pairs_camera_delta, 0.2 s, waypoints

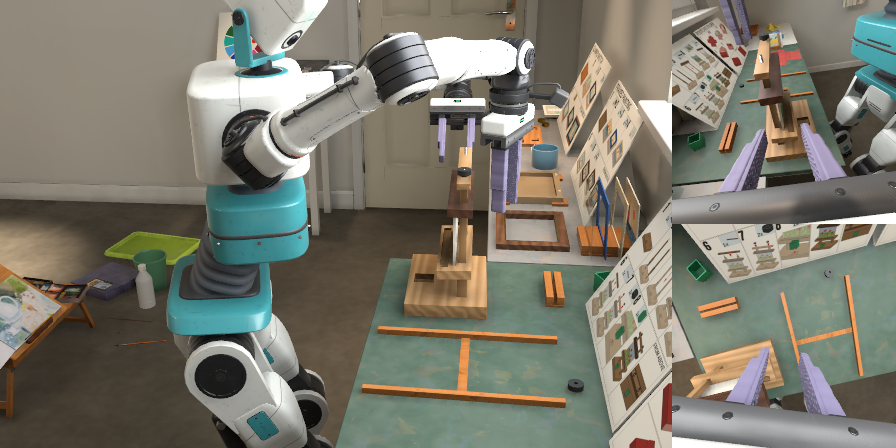R 303 -42 1416, 4 92 39, -55 34 -76, 44. L 273 -156 1796, -12 79 -59, -99 -2 17, 50. Base. Camera 796, -4 -92 -38

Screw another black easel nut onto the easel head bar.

R: position x=+33 y=+86 z=-29 rotation rx=-0.7 ry=-15.1 rz=-6.6 | L: position x=+0 y=+1 z=+1 rotation rx=+0.0 ry=-0.1 rz=-0.1 grip=-1 | base forward=+0 left=+0 turn_left=+0.0
